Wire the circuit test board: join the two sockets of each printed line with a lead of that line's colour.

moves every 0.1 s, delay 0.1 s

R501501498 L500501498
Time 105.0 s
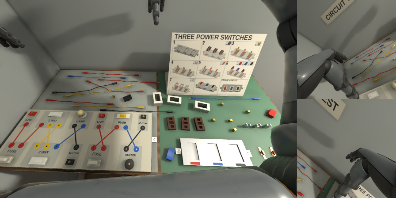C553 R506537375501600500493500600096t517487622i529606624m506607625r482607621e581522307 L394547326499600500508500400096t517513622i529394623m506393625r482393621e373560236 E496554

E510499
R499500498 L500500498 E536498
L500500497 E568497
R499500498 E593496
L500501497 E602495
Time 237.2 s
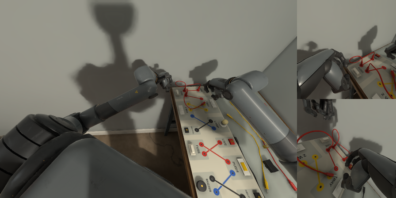C551 R583618353510599508472495596010t517528608i526565609m506544575r487540566e603588240 L528617364553584491482501402010t517472607i526435609m506457575r487460566e419607300 E528552

R497506498500495496500
hold
R498501500
hold
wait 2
R496504497504499494500
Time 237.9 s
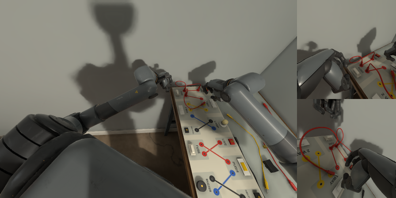C551 R582620352514599509466496594010t517528608i526565609m506544575r487540566e603588240 L528617364553584491482501402010t517472607i526435609m506457575r487460566e419607300 E528552

R493508495509498487500
R490512493510498485500
R490513493510498485500
R490515494510498485500
R491516495510497485500
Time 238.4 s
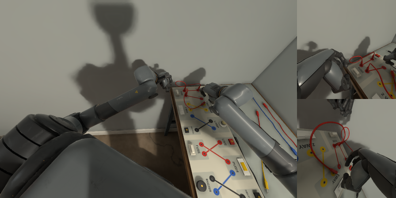C551 R580624351533591523462490592010t517528608i526565609m506544575r487540566e602594234 L528617364553584491482501402010t517472607i526435609m506457575r487460567e419607300 E528552

R493515496510497485500
R494514496510498486500
R495513498506499491500
R497512499
R499510500
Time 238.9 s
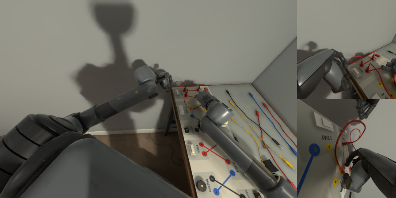C551 R578631349552576539456485588010t517528608i526565609m506544575r487540566e596602227 L528617364553584491482501402010t517472607i526435609m506457575r487460566e419607300 E528552

R499508500
R498505499
hold
hold
hold
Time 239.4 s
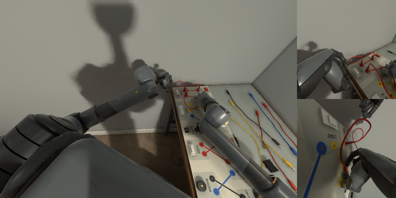C551 R578633349552576540456485588010t517528608i526565609m506544575r487540566e595603227 L528617364553584491482501402010t517472607i526435609m506457575r487460566e419607300 E528552

R499502500t501503500i500498501
R499501500t500505500i499496501
Ri499495500
Ri500495500
Rt500501500i500499500
Rt500502500i500501500
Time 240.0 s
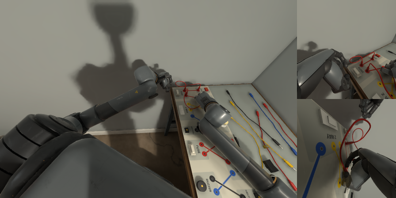C551 R578633349552576539456485588003t517532608i525560609m506544575r487540566e595603227 L528617364553584491482501402010t517472607i526435609m506457575r487460566e419607300 E528552

Rt500503500
Rt500504500
Rt500504500
Rt500504500
Rt500504500
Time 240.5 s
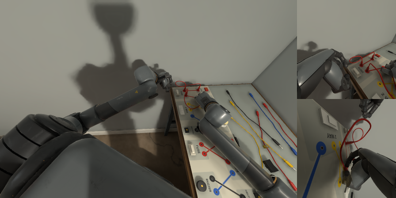C551 R578633349552576539456485588000t517537608i525560609m506544575r487540566e595603227 L528617364553584491482501402010t517472607i526435609m506457575r487460566e419607300 E528552

Rt501500499i500499500
R498500500t501503497i499495498m500500498r500500498
R499495501498500504500t501507495i499491496m500500497r500500497 L498500500
R499488501496501508500t501504498i500495498m500500497r500500497 L498499499500499499500
R499482501495502511500t501503498i500496498m500500497r500500497 L498498498
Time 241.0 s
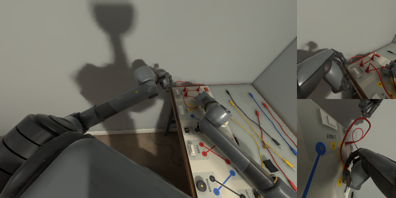C551 R578633349550577538456485588000t517538607i525559608m506544573r487541565e596602227 L528617364553584491482501402010t517472607i526435609m506457575r487460567e419607300 E528552

R500479502493502514500m500500497r500500497 L498499497501499500500
R500480503492502515500m500500497r500500497 L499499497502498500500
R500481504492503515500m500500497r500500497e514479509 L499500496501498500500
R500484504492503515500t501503499i500497498m500500497 L500501495
R500484505492503515500i500496498m500500497r500501497 L500502494501499500500
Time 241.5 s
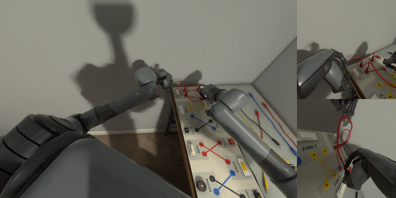C551 R578623350530592526464486592000t517538607i525559608m506544569r487541560e601594233 L528616363554584494485503401010t517472607i526435609m506457575r487460566e419608299 E528552

R500487505492503515500i500497498m500500497 L500502494501498500500
R501489505493503515500m500500497 L501502494501498500500
R500491505493502515500m500501498r500501499 L501502493
R500492505492502515500i500497499 L501503493501499500500
R500494506492503515500 L502503493501499500500
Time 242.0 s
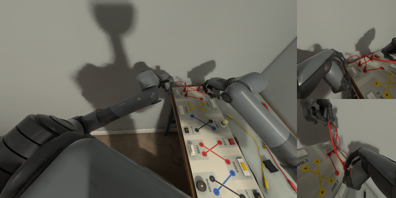C551 R579616353503599511472490595000t517538607i525559608m506544564r487542557e603588239 L530617360554584497488504401010t517472607i526435609m506457575r487460566e420610297 E528552

R500496505492503514500 L502503493501499500500
R500498505493503515500 L502503493501499500500
R500500505493503515500 L502503493501499500500
R500502504492503514500 L502504493501498500500
R499503504493503514500 L501504494
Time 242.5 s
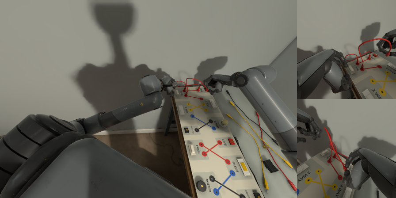C551 R579613356474597497479497598000t517538607i525559608m506545564r486542557e602586245 L532618356553585500490506401010t517472607i526435609m506457575r487460567e422611295 E528552

R498506504493503515500 L501504495501499500500
R499508503493504515500 L501504495
R499510502492504515500 L501503496501499501500
R499512502492503515500 L501503496501498501500
R499514501493503514500 L500503497
